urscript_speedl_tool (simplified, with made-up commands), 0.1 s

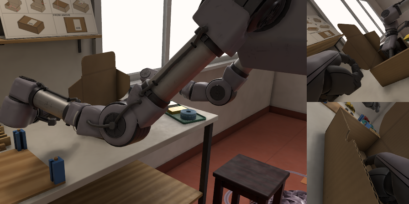R -116 476 1122, -19 98 -3, -87 -18 -45, 0, tips 33 79 94, 27 116 119, 5 40 64, -11 38 58, -27 36 55. L -307 367 899, 9 82 56, -13 57 -81, 0, tips 33 -78 94, 26 -110 121, 5 -40 64, -11 -37 59, -27 -36 54. Base. Camera 472, 1 31 95, 100 -3 0

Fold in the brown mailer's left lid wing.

right: speedl(in_tool([-0.002, -0.002, 0.007, 0.00, 0.00, 0.00]), a=5)
right: rq_move(255)
right: set_thumb([0.000, 0.000, 0.000])
right: set_index([0.000, 0.000, 0.000])
right: set_middle([0.000, 0.000, 0.000])
right: set_ring([0.000, 0.000, 0.000])
right: set_little([0.000, 0.000, 0.000])
left: speedl(in_tool([0.000, 0.000, 0.000, 0.00, 0.00, 0.00]), a=5)
left: rq_move(255)
left: set_thumb([0.000, 0.000, 0.000])
left: set_index([0.000, 0.000, 0.000])
left: set_middle([0.000, 0.000, 0.000])
left: set_ring([0.000, 0.000, 0.000])
left: set_little([0.000, 0.000, 0.000])
set_base([0.000, 0.000, 0.00])
